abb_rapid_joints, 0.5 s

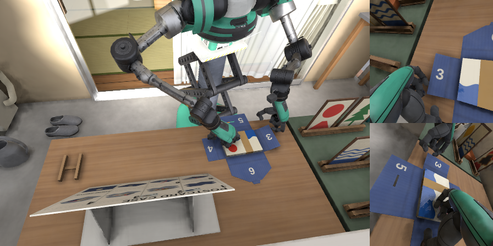R joints 31 75 -39 110 89 -49 -32, 450 -273 12, -2 -3 -100, 59 81 -3, 30, tips 16 16 107, 16 79 107, 6 44 74, -10 40 66, -21 39 60. L joints 59 8 -63 91 31 -100 90, 477 -72 30, -26 -25 -93, -86 -38 34, 29, tips 16 -16 107, 16 -77 107, 6 -44 74, -10 -40 66, -22 -39 60. Torso joints 216. Base. Camera 757 -620 695, -53 30 -79, 48 88 2
T_ROB_R: MoveAbsJ [31.4,74.5,-39.2,110.2,88.9,-49.4,-31.9], vmax, fine, tool0;
T_ROB_R: g_MoveTo 29.7;
T_ROB_R: Set_thumb [16.1,16.4,106.7];
T_ROB_R: Set_index [15.9,78.5,107.4];
T_ROB_R: Set_middle [6.3,43.7,74.1];
T_ROB_R: Set_ring [-9.9,40.3,65.8];
T_ROB_R: Set_little [-21.1,39.1,59.7];
T_ROB_L: MoveAbsJ [58.6,8.3,-63.1,91.2,31.2,-99.7,90.2], vmax, fine, tool0;
T_ROB_L: g_MoveTo 29.2;
T_ROB_L: Set_thumb [15.8,-16.2,106.8];
T_ROB_L: Set_index [16.0,-77.2,107.2];
T_ROB_L: Set_middle [6.2,-43.6,74.4];
T_ROB_L: Set_ring [-9.6,-40.5,66.3];
T_ROB_L: Set_little [-21.5,-38.9,59.9];
Set_torso [216.5];
Set_base [0.0,0.0,0.0];

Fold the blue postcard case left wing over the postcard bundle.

T_ROB_R: MoveAbsJ [31.7,73.5,-39.8,109.5,87.6,-50.2,-31.4], vmax, fine, tool0;
T_ROB_R: g_MoveTo 35.1;
T_ROB_R: Set_thumb [15.9,15.7,106.3];
T_ROB_R: Set_index [14.0,88.5,110.5];
T_ROB_R: Set_middle [6.1,43.8,74.6];
T_ROB_R: Set_ring [-9.7,40.3,66.2];
T_ROB_R: Set_little [-21.2,39.3,59.7];
T_ROB_L: MoveAbsJ [66.2,7.3,-68.6,90.4,38.7,-99.8,95.8], vmax, fine, tool0;
T_ROB_L: g_MoveTo 28.7;
T_ROB_L: Set_thumb [15.7,-15.9,106.5];
T_ROB_L: Set_index [15.7,-76.8,107.7];
T_ROB_L: Set_middle [6.2,-43.5,74.4];
T_ROB_L: Set_ring [-9.6,-40.5,66.4];
T_ROB_L: Set_little [-20.8,-38.9,59.6];
